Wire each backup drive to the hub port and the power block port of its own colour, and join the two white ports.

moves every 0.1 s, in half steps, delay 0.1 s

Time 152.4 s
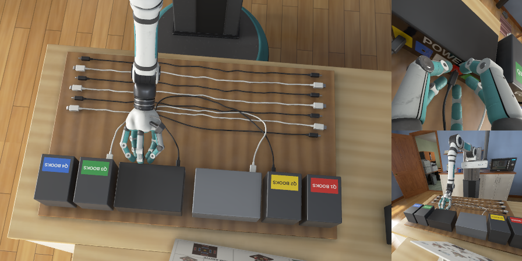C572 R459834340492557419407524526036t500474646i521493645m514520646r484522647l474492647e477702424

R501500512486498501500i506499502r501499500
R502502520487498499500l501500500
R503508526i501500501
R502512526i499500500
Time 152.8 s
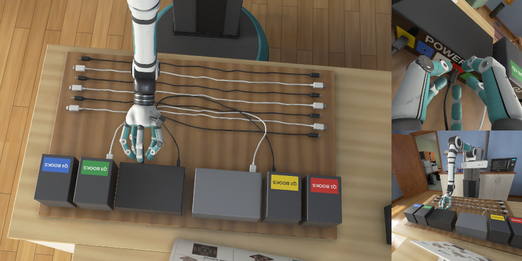C572 R459833343494550414406527522036t500474646i526492647m515521646r484521646l475492646e475705424

R500518520
R501520514
R501518506
R500512502
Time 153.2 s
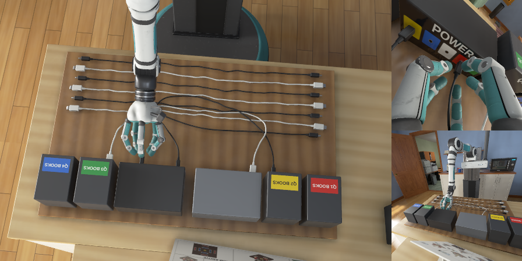C572 R460837346494550413406527522036t500474646i525492647m515521646r484521646l475492647e474707424

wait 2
R500502502
Rr501500500
Rt500501500i497501499m499499500r501499500l501500500
Rt500504500i494502499m498496500r503496500l505501500
R500500500i495502500
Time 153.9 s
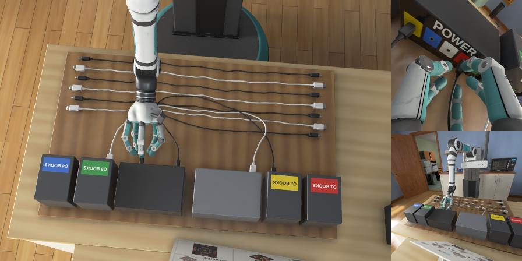C572 R460838346494550413406527522036t500474646i525492647m515521646r485521646l475492647e474709424

R500500498t500504500i496501500m498496500r503496500l505502500
R499500496t500501500i498500499m498498499r501498499l502501499
R500502492t500506498i491503496m494493496r505492496l509503496
R500502490t500502500i499500500m499500500r500499500l501500500
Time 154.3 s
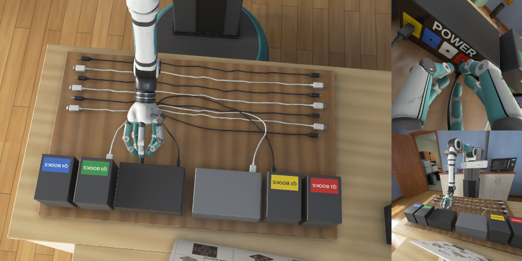C572 R460838346494550413406527522027t500478646i520494647m513517646r488517647l480493647e474709424

R498500490t500503499i495502498m497496498r503496498l505502498
R499500494t500498501i503499502m502503502r498503502l497499502
R499500496t500499501
hold
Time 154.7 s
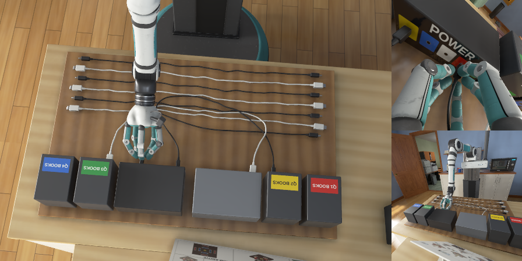C572 R459838343494550413406527522019t500481645i515495645m510514645r490514645l484495645e474709423

Rm501501501
hold
Rt500502500i499500500m500499500r501499500l501501500
Rt500505500i496501500m497496500r503496500l504502500
Rt500505500
Rt500505500i495502500m497496500r503496500l505501500
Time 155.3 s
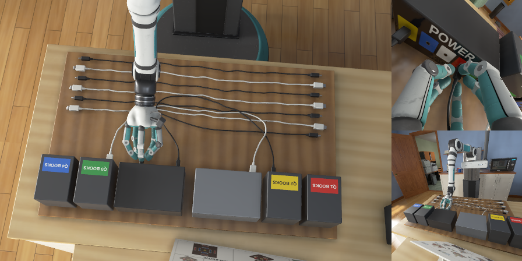C572 R459838343494550413406527522021t500482647i517494647m511515647r489515647l482494647e474709423

Rt500505500i495502500m497496500l505501500
Rt500505500i495502500m497496500r500500499l501500500
Rt500505497i493502496m495493496r505493496l508503496
Rt500513492i482506488m489484488r512483488l520506488
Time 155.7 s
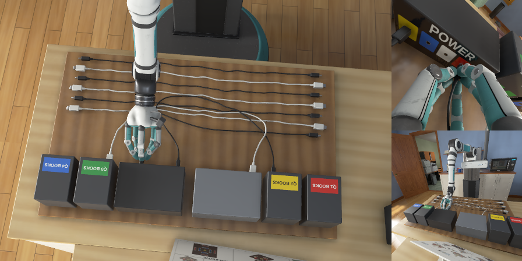C572 R459838343494550413406527522013t500487647i513496647m508512647r491513647l485495648e474709423

Rt500518489i476508483m485479483r516478484l526508483
Rt500517489m485479482l525508482
Rt500519487i473509479m483476479r517478481l528509479
Rt500521485i471509477m482475476r518477479l527507479
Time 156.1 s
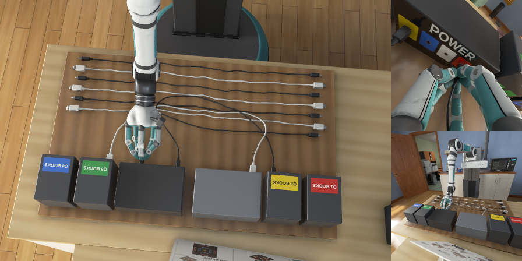C572 R460838344494550414406527522007t500489646i511496646m507510647r493508645l490498645e474709423

Rt500523484i469510474m481473474r519476477l529508477
R499500494
R498500492i469510475m481474475r518477478l527508478
R500500490
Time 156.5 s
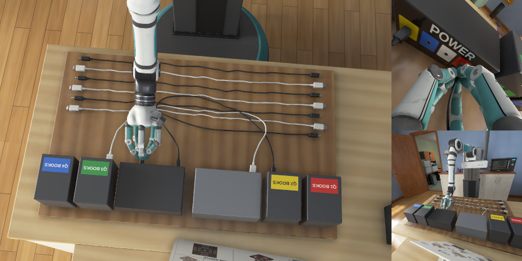C572 R460838344494550413406527522006t500489646i511496646m507510646r494507644l491498644e474709423

R499500488t500522485i470510476m482475476r517478479l526508479
R499500486
R499500484
R499498484
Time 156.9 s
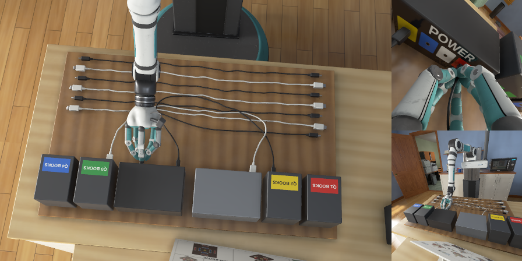C572 R459838343494550414406527522006t500489646i511496646m507510646r494507644l491498644e475709423

R498498482t500521485i471510477m482475477r517478480l526507480
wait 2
Rt500518487i475508480m485478480r515481483l522506483
R499500484t500505494i490504491m494491490r506494493l508502493
R499500488t500490499i508498498m505506498r495509500l490496500
R500498490t500485501i514496501m509512501r491515503l484494503
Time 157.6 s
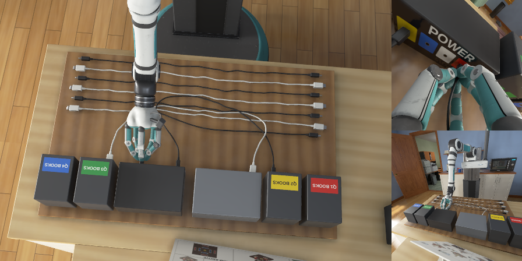C572 R459838343494550414406527522006t500489646i511496646m507510646r493507644l491498644e475709423

R500498498t500483502i517495502m510513502r490517504l481493504
R499498506t500491502i511496503m507509502r492515504l484493504
R501500516i504499501m503503500r497505501l494497501
R502498520t500501500r500499500l501500500
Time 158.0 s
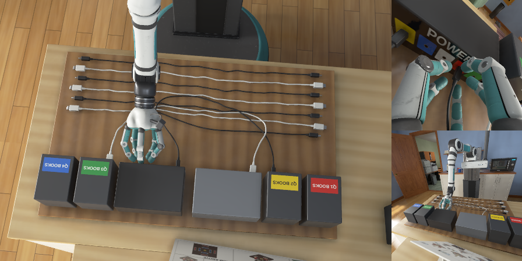C572 R459837342494550413406527522039t500472647i526492646m516522646r484523647l473492646e475709423

R501494524m500499500
R502490526
R502482528
R502478530
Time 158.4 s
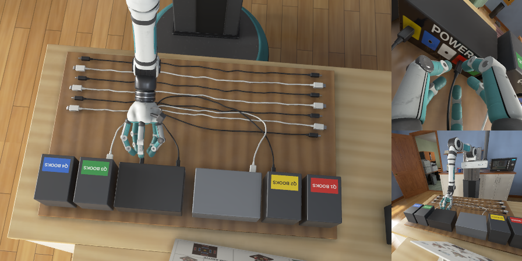C572 R460836346494550413406527522039t500473647i526492647m516522646r484522647l474491647e474707424

R502472530
R505464532
R516450535500498500500
R531440538500494500500
